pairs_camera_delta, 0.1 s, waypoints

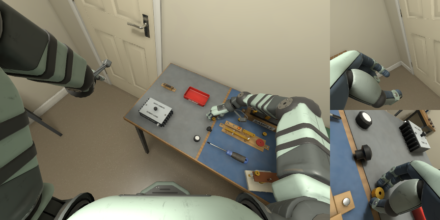R 275 49 830, 0 52 85, -100 -2 2, 21, tips 12 22 104, 20 56 105, 5 56 105, -8 34 55. L -262 -135 573, 19 -1 98, 81 57 -15, 18, tips 13 -18 105, 13 -61 106, 6 -37 62, -9 -34 55. Base. Head 0 58. Camera 746, 0 -53 -85

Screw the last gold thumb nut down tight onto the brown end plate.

R: position x=+0 y=+0 z=+0 grip=-7 thumb thumb_x=+0 thumb_y=+3 thumb_z=+0 index index_x=+0 index_y=-4 index_z=+0 middle middle_x=+1 middle_y=-5 middle_z=+0 ring ring_x=+0 ring_y=+0 ring_z=-1 | L: position x=+1 y=+0 z=+0 rotation rx=-0.3 ry=+0.3 rz=+0.6 grip=+1 thumb thumb_x=+0 thumb_y=+0 thumb_z=+0 index index_x=+0 index_y=-1 index_z=+0 middle middle_x=+0 middle_y=+0 middle_z=+0 ring ring_x=+0 ring_y=+0 ring_z=+0 | base forward=+0 left=+0 turn_left=+0.0 | head pan=-0.1 tilt=-0.1
